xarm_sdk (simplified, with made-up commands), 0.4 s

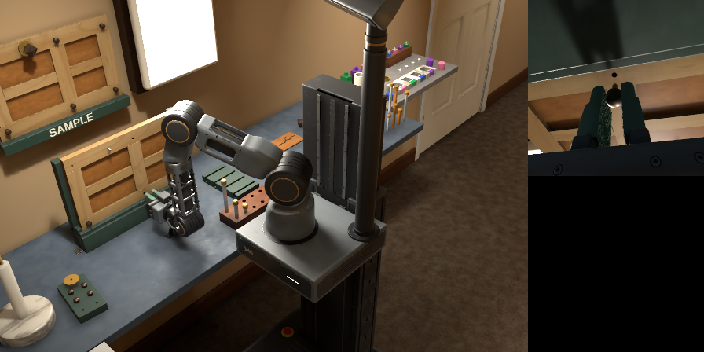R 224 -451 913, 1 -100 0, 100 1 0, 14. Base. Camera 960 883 1964, -56 -61 -56, -71 70 -5
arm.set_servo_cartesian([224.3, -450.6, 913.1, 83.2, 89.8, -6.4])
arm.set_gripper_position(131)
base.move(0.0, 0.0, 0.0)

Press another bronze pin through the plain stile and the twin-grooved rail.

arm.set_servo_cartesian([223.8, -474.8, 912.7, 83.9, 89.8, -5.2])
arm.set_gripper_position(0)
